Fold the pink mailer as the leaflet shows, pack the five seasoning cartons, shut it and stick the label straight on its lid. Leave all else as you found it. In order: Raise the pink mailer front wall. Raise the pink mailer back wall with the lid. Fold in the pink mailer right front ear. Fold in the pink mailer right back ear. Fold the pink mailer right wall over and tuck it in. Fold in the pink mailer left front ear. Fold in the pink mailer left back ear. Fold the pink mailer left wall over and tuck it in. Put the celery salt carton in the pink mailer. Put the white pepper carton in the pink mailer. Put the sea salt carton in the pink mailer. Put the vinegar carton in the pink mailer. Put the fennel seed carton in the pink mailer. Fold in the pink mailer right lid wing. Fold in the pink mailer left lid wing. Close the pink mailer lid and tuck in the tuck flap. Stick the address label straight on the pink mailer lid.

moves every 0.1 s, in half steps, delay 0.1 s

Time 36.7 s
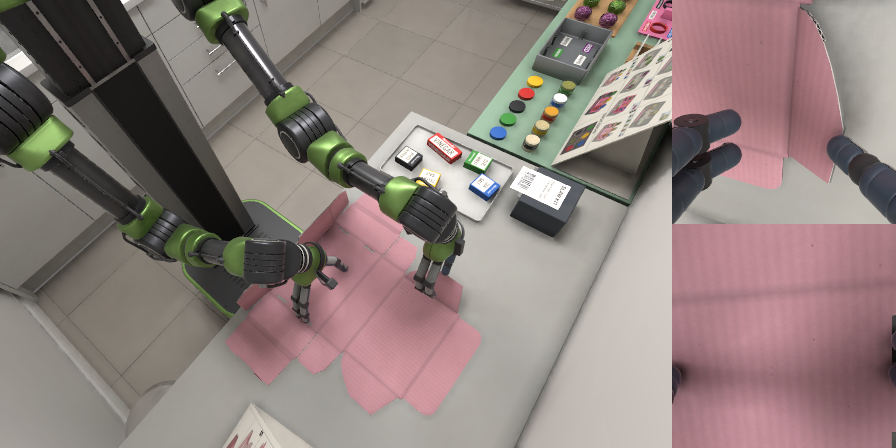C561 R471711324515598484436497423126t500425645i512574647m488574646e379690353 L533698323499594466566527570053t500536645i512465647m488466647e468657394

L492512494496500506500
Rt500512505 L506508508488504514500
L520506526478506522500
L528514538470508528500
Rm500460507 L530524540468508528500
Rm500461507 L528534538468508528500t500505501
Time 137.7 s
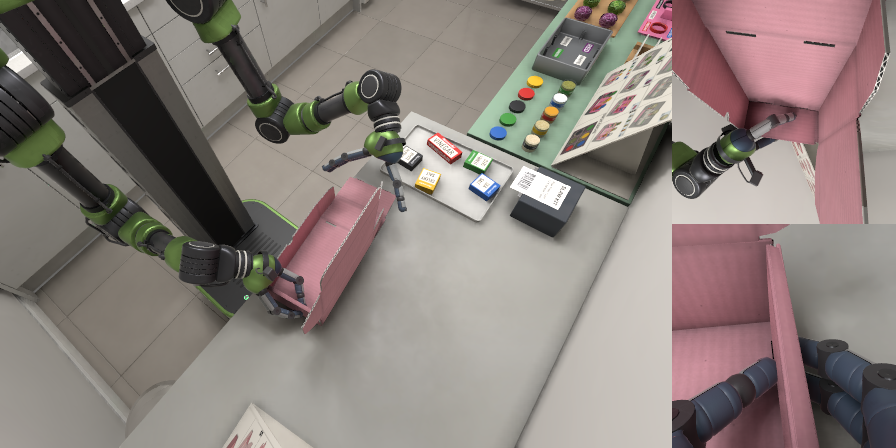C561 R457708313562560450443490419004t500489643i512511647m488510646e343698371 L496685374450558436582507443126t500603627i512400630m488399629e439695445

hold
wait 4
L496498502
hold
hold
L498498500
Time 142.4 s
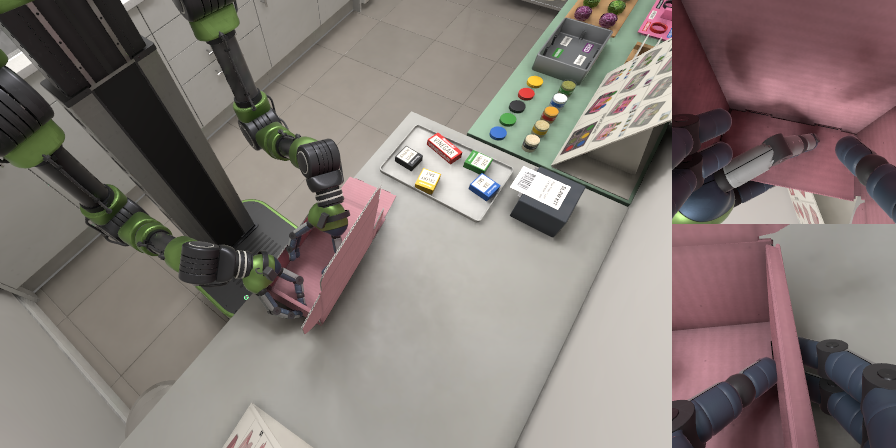C561 R457708313562560450443491419004t500489643i512510647m488510646e343698371 L464700337457569442585511449064t500541646i512459647m488460647e426697441

L488500508
L490500506
L490500506i500499500
hold
Li500498500
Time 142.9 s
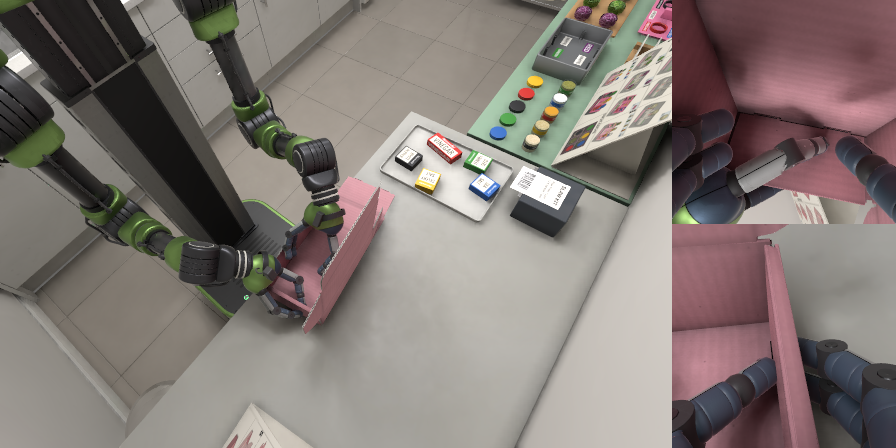C561 R457708313562560450443491419004t500489643i512510647m488510646e342698371 L462701338457569442586511449064t500541646i512461647m488460647e425697443

hold
Li500497500
hold
Li500497499
L498500502i500497499
R498502498502500496500 L496502502i500497499
R498502498504500494500 Li500496500
R498502498506500492500 L494500502
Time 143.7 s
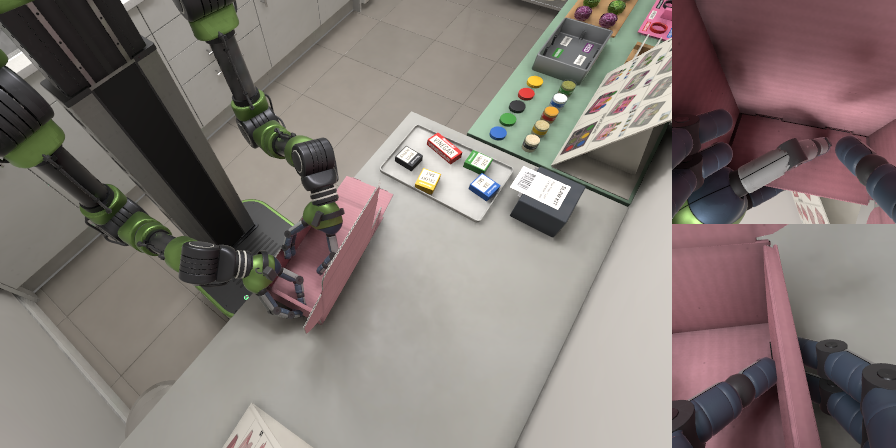C561 R457708313562560450443491419004t500489643i512510647m488510646e342698371 L462701339457569442586511449064t500541646i512460646m488460647e424697443

R498504500
R498506500504500494500 L496500502
R498510500 Li500499500
R498516500 L498500502
R498520500
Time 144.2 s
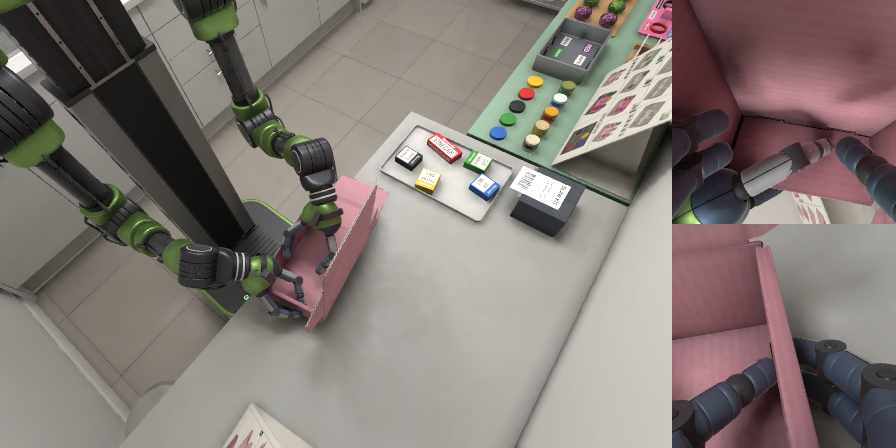C561 R457708313564560452442496419004t500489643i512509647m488511646e342698371 L461701339457569442586511449065t500541646i512459646m488460647e424697444

R498524500 Li500499501
R498526500
Ri500489496m500493497
hold
Li500501500
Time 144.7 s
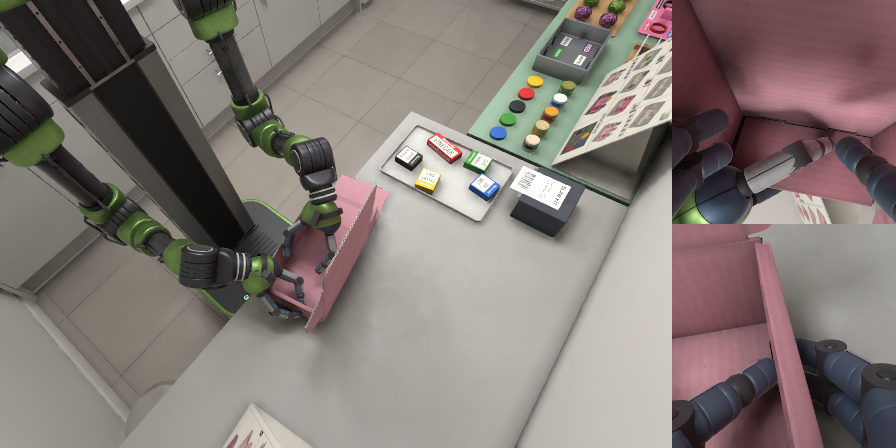C561 R457709313563560451442496419004t500489643i512509646m488511646e342698371 L461701339457569442585511449065t500541646i512458647m488460647e424697444

hold
Li500502499
hold
hold
hold
L502500498
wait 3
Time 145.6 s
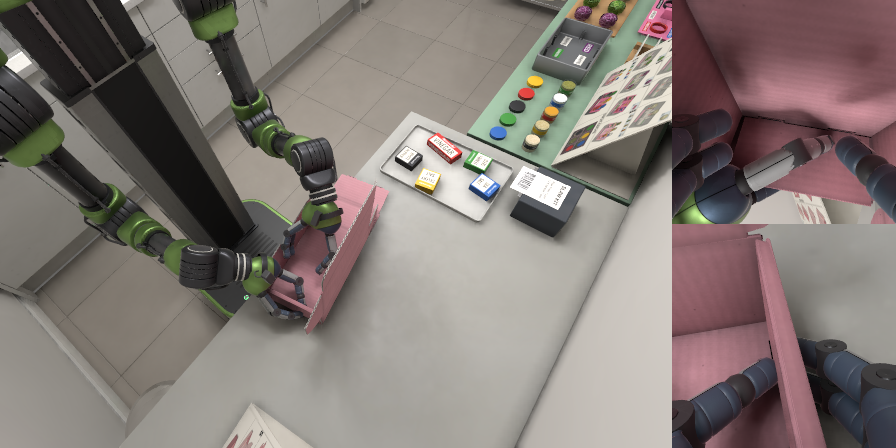C561 R457709313563560451442496419004t500489643i512509647m488511646e342698371 L461701339457569442585511449064t500541646i512460646m488460647e424697443

hold
R498522500
R498526500t500506498i500490496m500494498
R498530500
R498534500t500505499i500491497m500495498
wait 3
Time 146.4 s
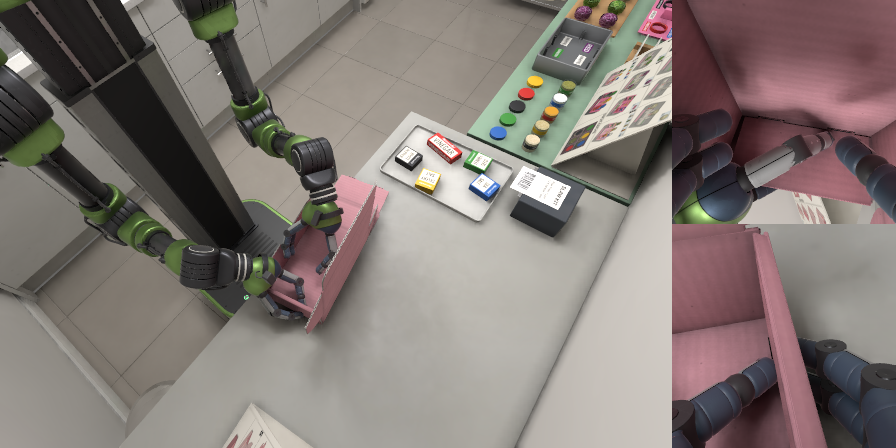C561 R457710313562562452441496419005t500488643i512509647m488511646e342698371 L461701339457569442586511449064t500541646i512460646m488460647e424697443

hold
R500518500500498496500 L508510498500496500500
R500512500502500498500 L516520496500494500500
R502504500506500504500 L520534494
R502500500512500512500 L518540496
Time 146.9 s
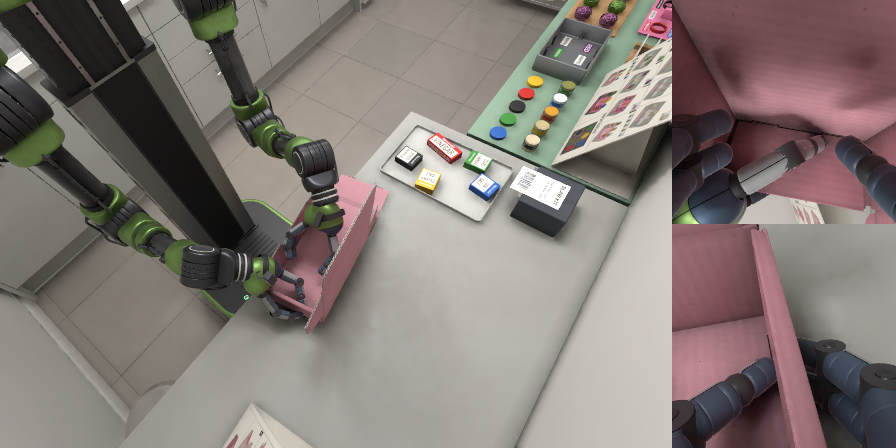C561 R457711313561563452441496419005t500488644i512509647m488511646e343698371 L463703339458569441587511451064t500541646i512460646m488460647e424697444

R502498500516500520500 L514540496
R502496500516500522500 L510536498
R502496500516498524500 L504528500
R500496500516496524500 L500518502
R500498500512492522500 L498514502
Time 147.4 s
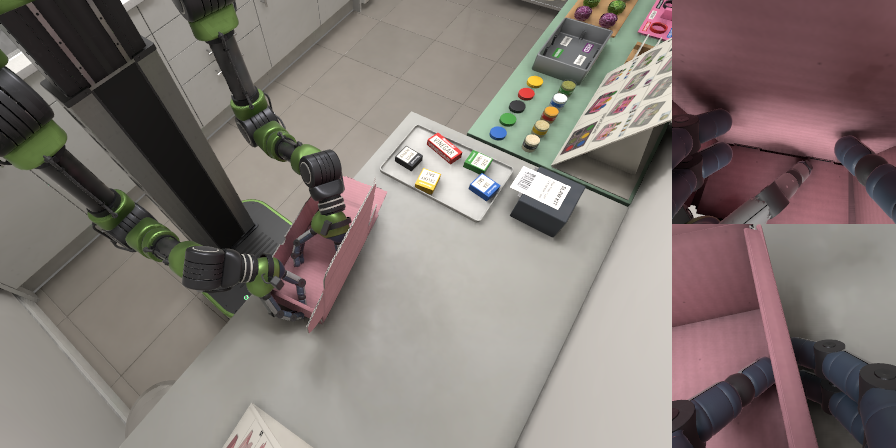C561 R457710313551576459442496419005t500488644i512509647m488511646e350698366 L465710338459569440587510451063t500541645i512460646m488460647e424697445

R500500500508490516500t500504498i500494497m500495498
R500500502504488510500t500503499i500495498m500497499
R500500502502486504500 Lt500502500i500500501
R500500502500488500500t500505498i500493497m500496498
R500502502498490498500m500495498 Lt500503501
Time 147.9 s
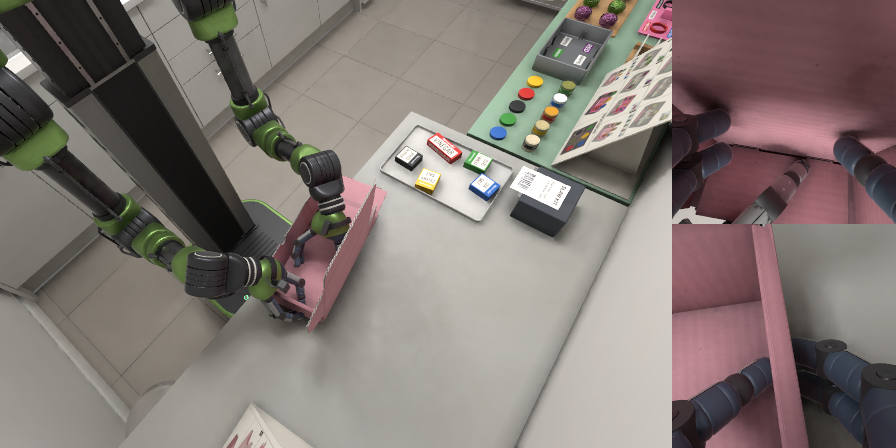C561 R457710313548582467450495414006t500488644i512510647m488511646e356697361 L466710338459568440587510451063t500540645i512459646m488460647e423697445

Rt500506498i500492497
R500500502
Lt500504501
Ri500491497 Lt500504500
hold
Lt500505500
R500500502500500498500
R500500502498500492500
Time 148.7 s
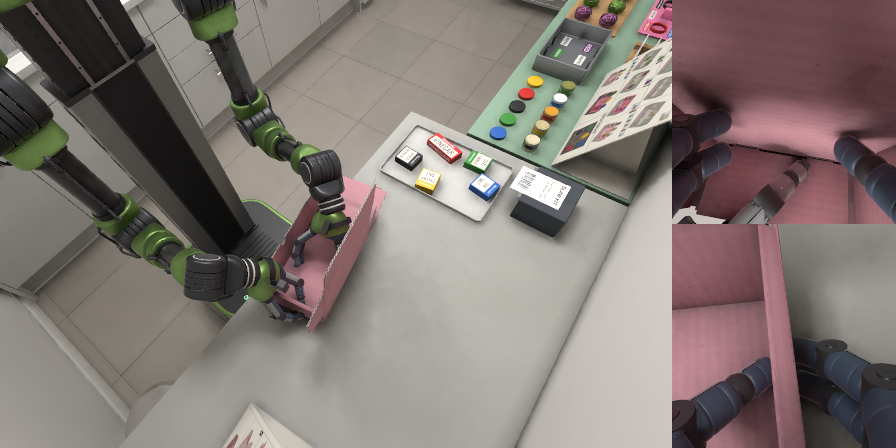C561 R457710313549581468452495413005t500488644i512510647m488511646e356697361 L466710338459568440587510451063t500540645i512460647m488460647e424697445

R500502502494498486500 Lt500505500
R498502502492498484500
R498502502492498484500 Lt500506500
R498504502492500486500 Li500499501
R498504502492500488500
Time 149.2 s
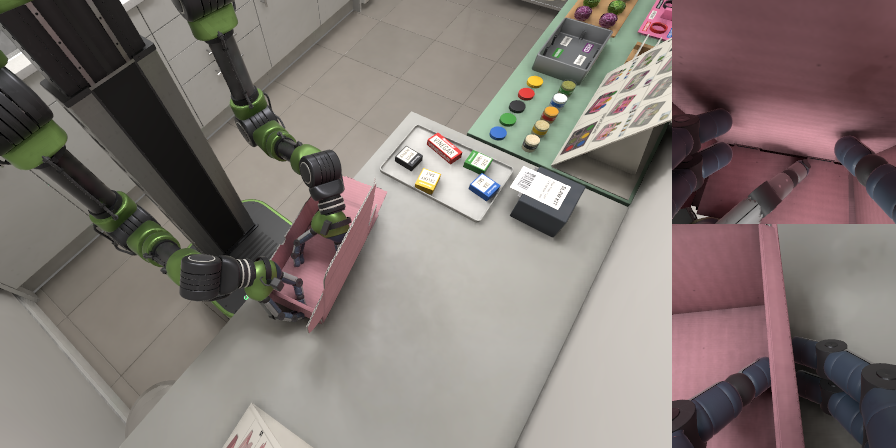C561 R457710313557575465452496412005t500488644i512510647m488510645e352697364 L465710338459568440587510451063t500541645i512460646m488460647e424697445

R498506502494500488500
R500508502494500490500
R500510502494498490500 Lt500506501
R500512502494498490500
Li500498501
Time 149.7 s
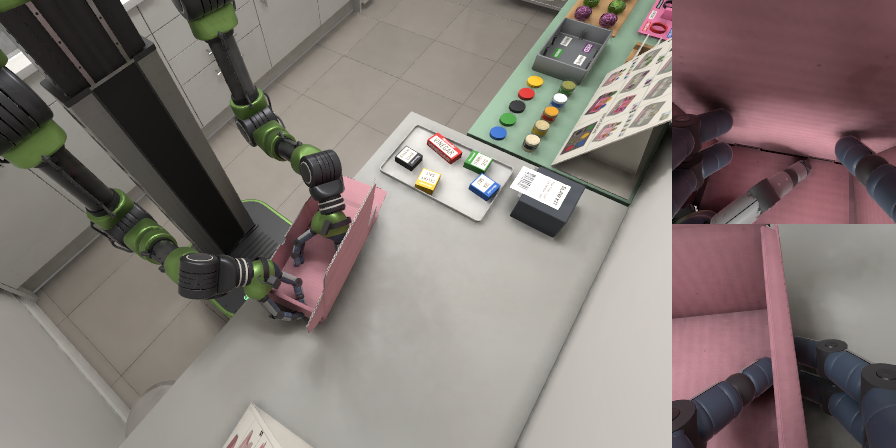C561 R457710313560571463451495413005t500488644i512510647m488511645e349698366 L465710338458568440587510451064t500541645i512460647m488460647e424697445

Li500498500
R500512500496498490500 Lt500506500i500497500
hold
Lt500507500
hold
R498514500496496488500
R498518500494496486500 Li500496500
R498520500492496484500
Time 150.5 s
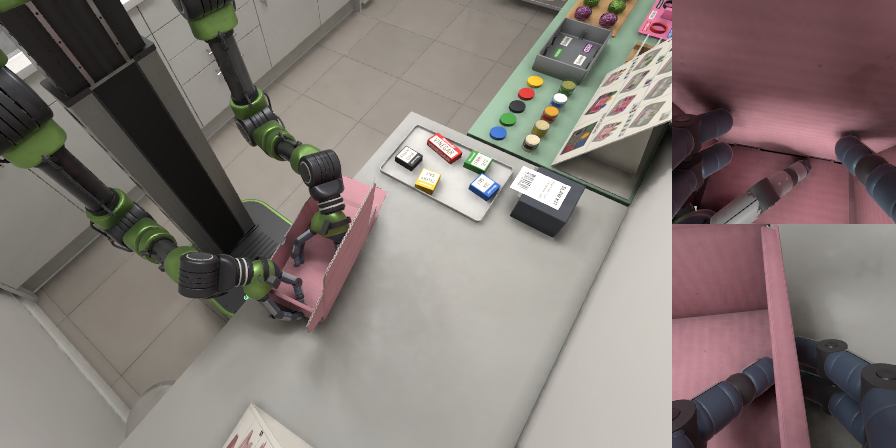C561 R457710313560570462451495413005t500488644i512510648m488511645e349698367 L465710338459568440587510451064t500541646i512460647m488460647e423697445

R498522500492496482500
R498526500492496480500
R498528500492494480500
Lt500507500
R498526498496492484500
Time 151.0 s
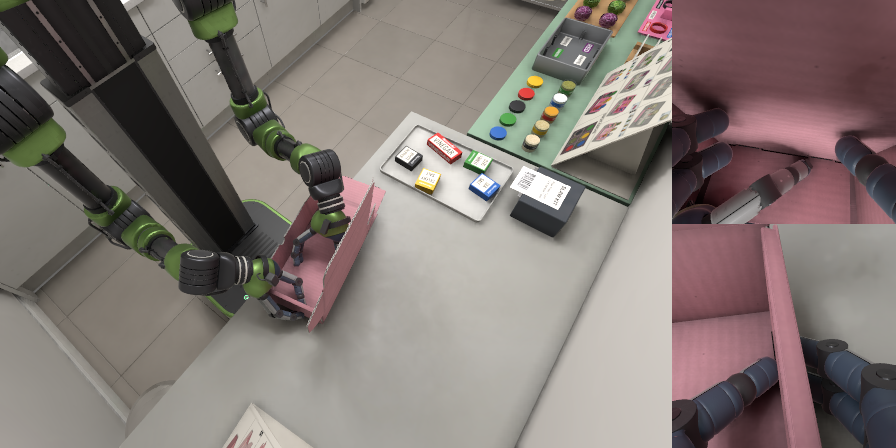C561 R457710313562566458449494414005t500489644i512511648m488511646e346698368 L465710338459568440587509451065t500541646i512458646m488460647e423697445

R498526498496492484500 Li500499501
hold
hold
Lt500507500i500500501
R498526498
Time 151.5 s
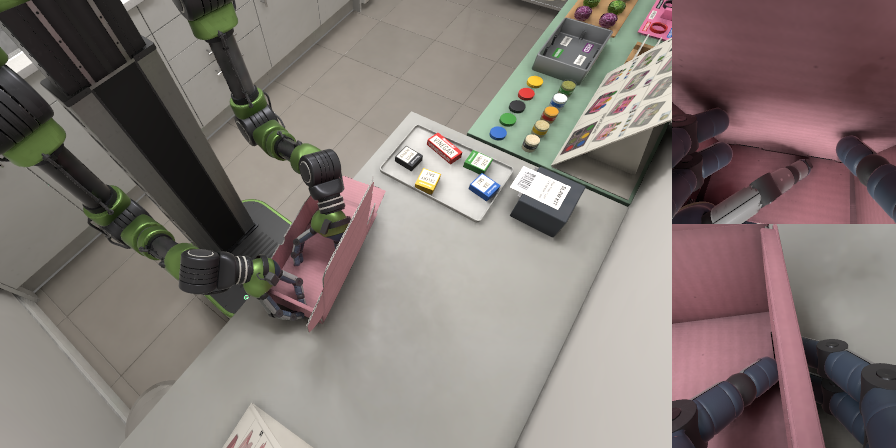C561 R457710313562566457448493415005t500489644i512511648m488511646e346698369 L465710338459568440587510451066t500542645i512458647m488460647e423697445

R498530498498490484500
R498532498 Lt500506500
R496536498498490482500 Li500501500
R496536498 Lt500505500
R498536498 Lt500498500i500502499m500502500
